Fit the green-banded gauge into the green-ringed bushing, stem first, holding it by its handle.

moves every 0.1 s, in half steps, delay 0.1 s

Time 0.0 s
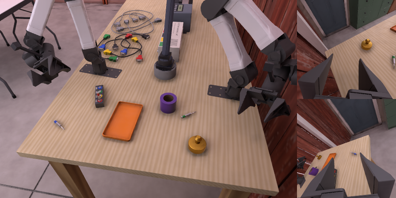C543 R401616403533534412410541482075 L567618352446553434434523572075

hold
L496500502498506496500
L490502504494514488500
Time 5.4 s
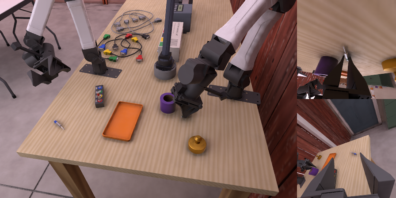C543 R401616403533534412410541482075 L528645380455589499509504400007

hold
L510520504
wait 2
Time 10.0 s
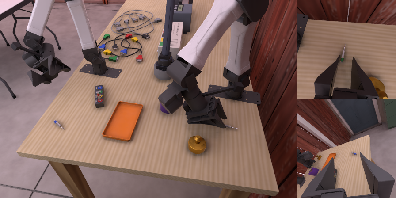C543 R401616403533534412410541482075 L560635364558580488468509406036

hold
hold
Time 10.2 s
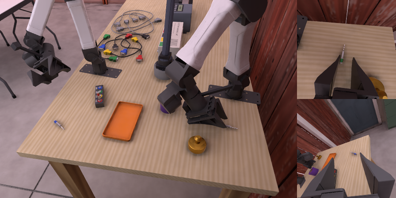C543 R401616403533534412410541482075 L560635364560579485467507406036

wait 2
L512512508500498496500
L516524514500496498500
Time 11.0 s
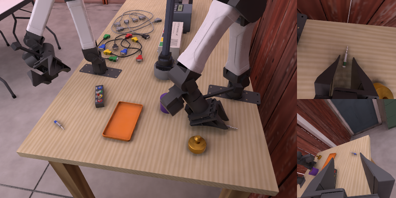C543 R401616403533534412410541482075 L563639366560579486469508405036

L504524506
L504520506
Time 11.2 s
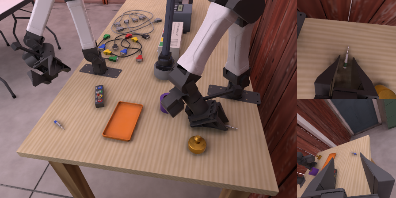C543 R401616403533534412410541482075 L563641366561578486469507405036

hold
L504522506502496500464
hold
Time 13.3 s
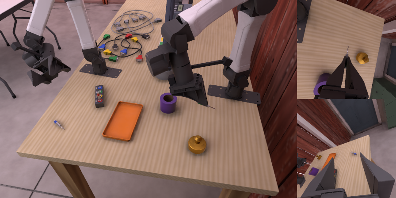C543 R401616403533534412410541482075 L544621372535590475475483405007

L380494542496494544500
L382496542498494544500
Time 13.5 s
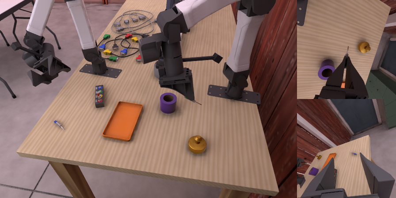C543 R401616403533534412410541482075 L531619377518594472481475405007

L382496544500494544500
L380494544502496544500
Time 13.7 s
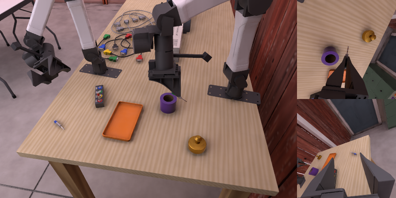C543 R401616403533534412410541482075 L520619381506596471487472405007

L376494546504498546500
L378494546506498546500
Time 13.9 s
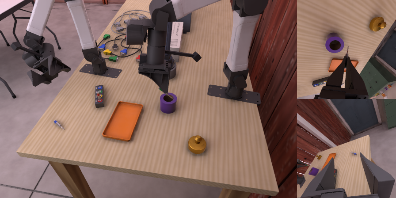C543 R401616403533534412410541482075 L509619385492595471493471405007

L378492546510500544500
L374490542512500544500
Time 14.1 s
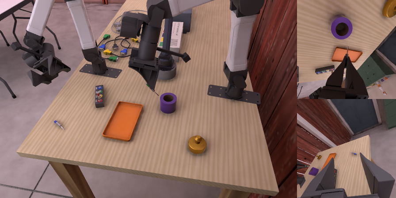C543 R401616403533534412410541482075 L498618389478594473498472404007

L372490544512502544500
L374492546514502544500
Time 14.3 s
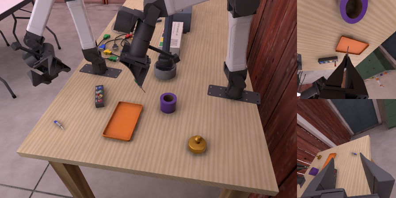C543 R401616403533534412410541482075 L487618393466591476501475403007

L378492548516504544500
L380492548518506544500
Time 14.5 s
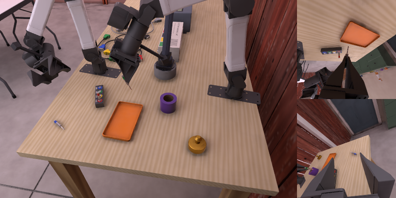C543 R401616403533534412410541482075 L476617397453586480504479402007

L384502550520508540500
L394514546520508536500
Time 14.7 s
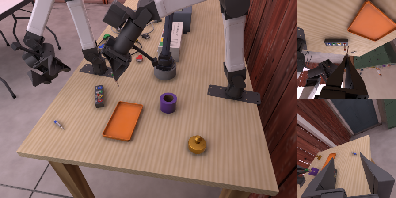C543 R401616403533534412410541482075 L465617401441579485505485401007

L414530538518506532500
L440544530514506526500
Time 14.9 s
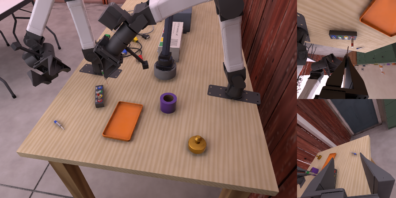C543 R401616403533534412410541482075 L455618405432573492504493400007

L468558522510506514500
L486560514506504504500
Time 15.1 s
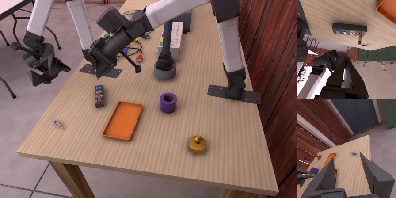C543 R401616403533534412410541482075 L448620407424565496503497400007

L496550510
L498540508
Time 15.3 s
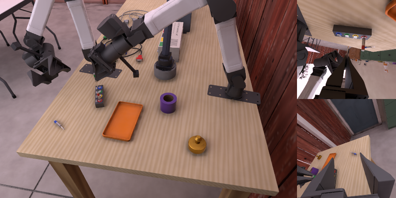C543 R401616403533534412410541482075 L446625408423563498502499400007

L500528506
L500520508502502500500
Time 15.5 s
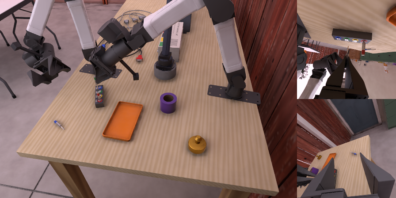C543 R401616403533534412410541482075 L446628408423564498502499400007

hold
hold
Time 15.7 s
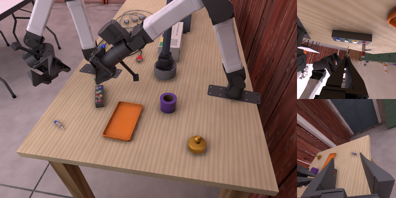C543 R401616403533534412410541482075 L446628408423563498502499400007

hold
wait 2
L502516510504504500500
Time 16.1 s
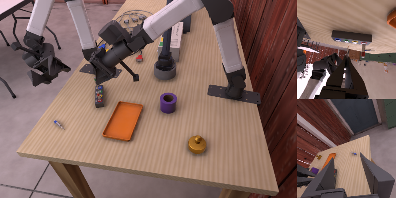C543 R401616403533534412410541482075 L446629408423563498502499400007

L504518514506506502500
L504520516
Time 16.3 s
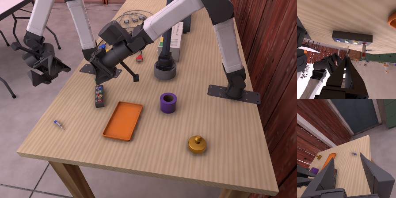C543 R401616403533534412410541482075 L446629408422563499501500400007

L502516512504504500500
L500508508
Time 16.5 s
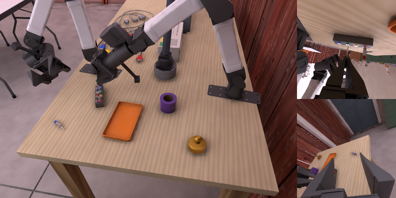C543 R401616403533534412410541482075 L447631409422563500500501400007

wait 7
L496508508504502502500
hold
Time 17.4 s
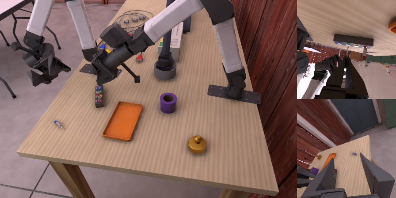C543 R401616403533534412410541482075 L447631410422563501500501400007

L496510508
L498512506502502500500
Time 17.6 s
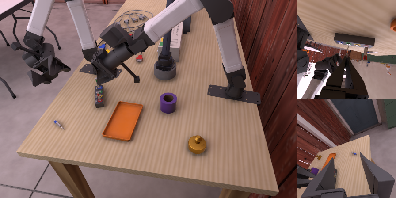C543 R401616403533534412410541482075 L446631410422562501500502400007

hold
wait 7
L502518502500502496500
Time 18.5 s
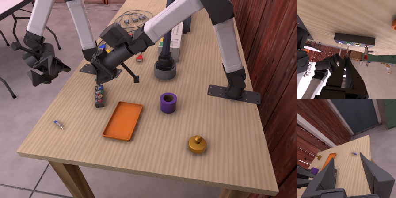C543 R401616403533534412410541482075 L446630410421562501499501400007

L504522498500500494500
L504524500
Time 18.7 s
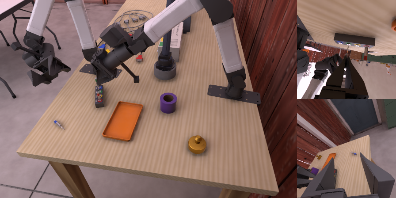C543 R401616403533534412410541482075 L446631409422562501500501400007

L504520502500500496500
L504520502500500496500
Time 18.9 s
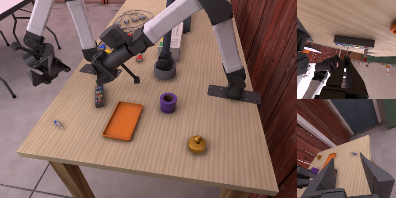C543 R401616403533534412410541482075 L447632409422563501500501400007

L504524498500500494500
L504528498
L504534500500500492500
L504538502
L506542500500500490500
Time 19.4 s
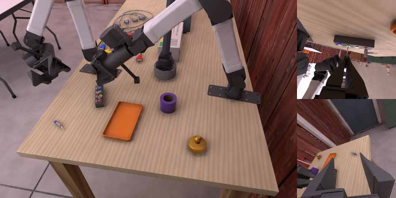C543 R401616403533534412410541482075 L447632409422563501500501400007

L506542498
hold
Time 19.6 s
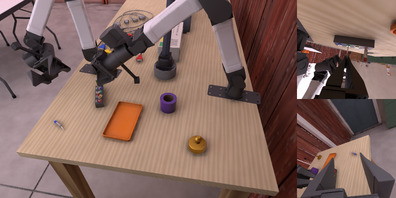C543 R401616403533534412410541482075 L446632409423563501500501400007

L506542498
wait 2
L506544500
L506548500
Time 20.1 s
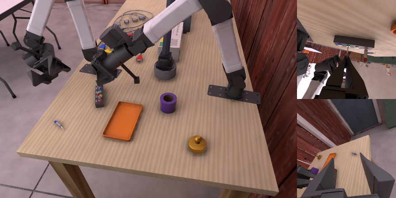C543 R401616403533534412410541482075 L446632409423563501500501400007

L508550500500500488500
L510548498
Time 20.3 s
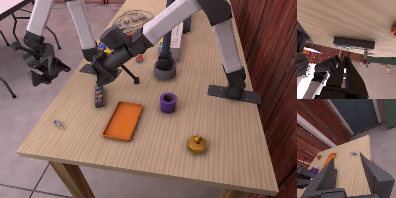C543 R401616403533534412410541482075 L446633410423563501500501400007

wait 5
L510526500498502496500
L510510500498502502500
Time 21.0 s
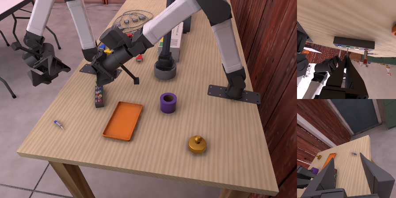C543 R401616403533534412410541482075 L446633410422563501500501400007

L514524496500500500500
L518540496502496492500
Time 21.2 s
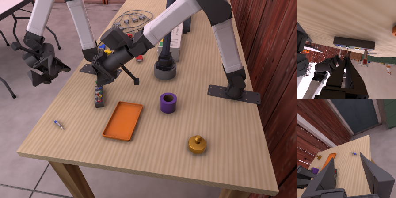C543 R401616403533534412410541482075 L446633409421562501499501400007

L514536500502496488500
L512534500500498486500
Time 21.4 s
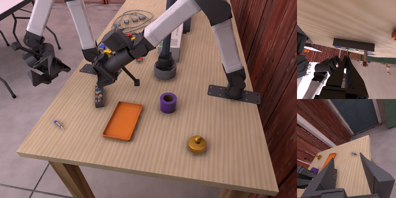C543 R401616403533534412410541482075 L446635409421561501500501400007

L512540498498502486500
L514546498496504488500
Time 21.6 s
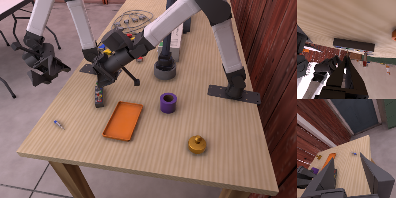C543 R401616403533534412410541482075 L446635410422562501500501400007

L514538500496502492500
L516534498498500496500
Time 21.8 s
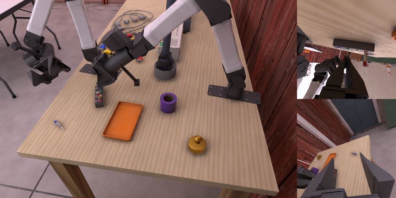C543 R401616403533534412410541482075 L446635410421562501499501400007

L520550498502498492500
L524564498502496486500
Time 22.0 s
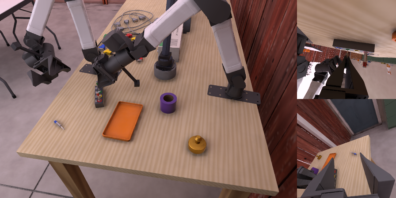C543 R401616403533534412410541482075 L446636409420561501499501400007

L524556500502498480500
L526548500500498478500
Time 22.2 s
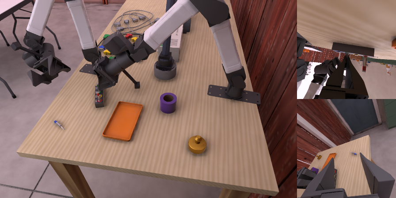C543 R401616403533534412410541482075 L446638409421561501500501400007

L528554500498502478500
L532558496498502480500
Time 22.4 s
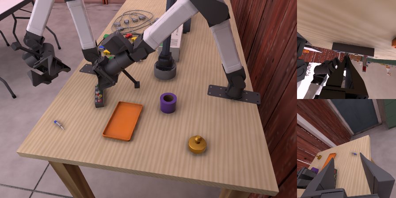C543 R401616403533534412410541482075 L446638409422562501500501400007

L532548502498502484500
L532538502498502488500
L532536498
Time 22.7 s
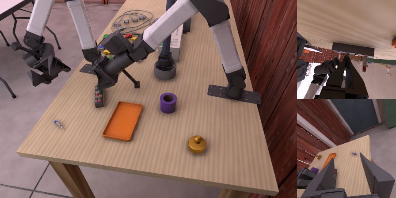C543 R401616403533534412410541482075 L446638410421562501499501400007

hold
hold
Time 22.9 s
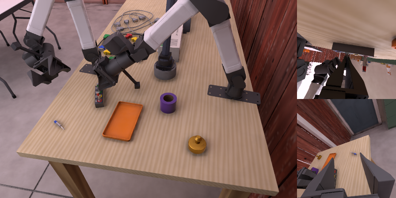C543 R401616403533534412410541482075 L446638410421561501499501400007

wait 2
L516518500500500492500
L504504500500500498519
L502502500500500500500
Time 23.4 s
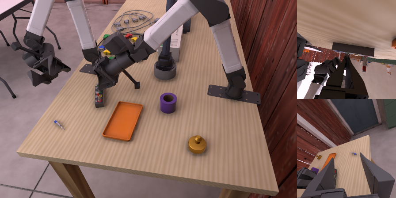C543 R401616403533534412410541482075 L446638409421561501499501400007

L502502500
hold
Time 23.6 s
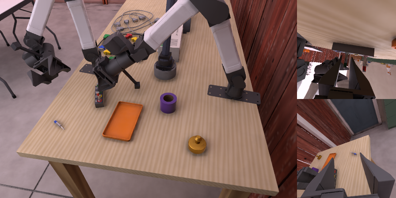C543 R401616403533534412410541482075 L446638409421561501500501400026

L502498498
L506486498
L512468498500500498500
L524438500500500492500
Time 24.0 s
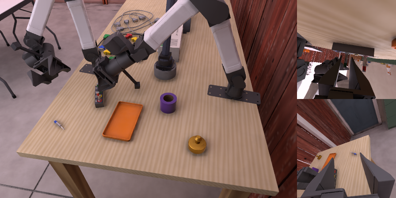C543 R401616403533534412410541482075 L446637409421561501500501400026

L532408500498500484500
L536390498498500476500
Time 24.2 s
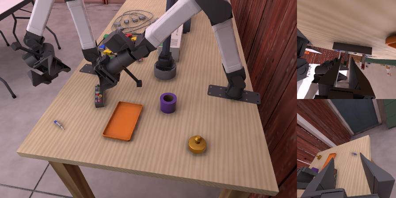C543 R401616403533534412410541482075 L450635409424565501500501400026

L540392496500500468500
L540412500500500470500
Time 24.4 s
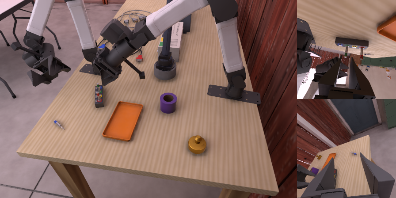C543 R401616403533534412410541482075 L453627409430572501500501400026

L530436502500500478500
L518468500500500486500
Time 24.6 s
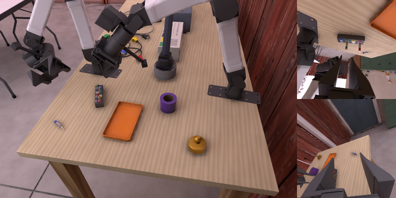C543 R401616403533534412410541482075 L457618409439579501500500400026

L506488498
hold
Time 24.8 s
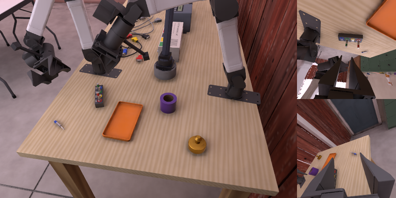C543 R401616403533534412410541482075 L459613409442582500500500400026

L500506502
hold
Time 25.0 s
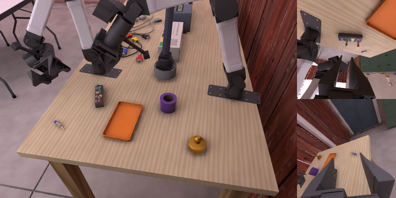C543 R401616403533534412410541482075 L460613409443582500500500400026

hold
hold
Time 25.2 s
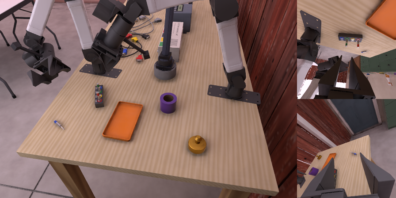C543 R401616403533534412410541482075 L460613409443582501499500400026

hold
hold
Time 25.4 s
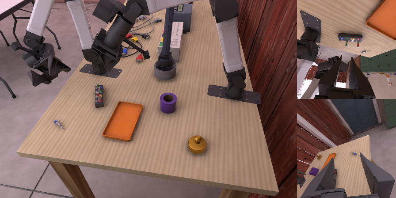C543 R401616403533534412410541482075 L460613409443582501500500400026

hold
hold
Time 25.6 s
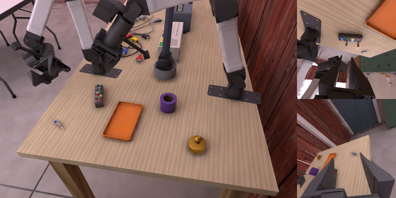C543 R401616403533534412410541482075 L460613409443582501500500400026

done
